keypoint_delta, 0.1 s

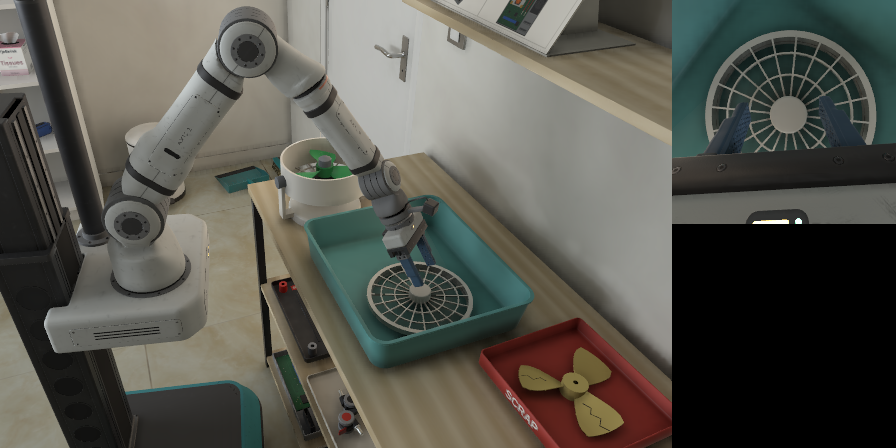R 199 775 924, 46 86 -23, -45 0 -89, 68. Base. Camera 866, 1 58 82, 100 -2 0

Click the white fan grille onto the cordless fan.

R498518499501501498499500499 B500500500
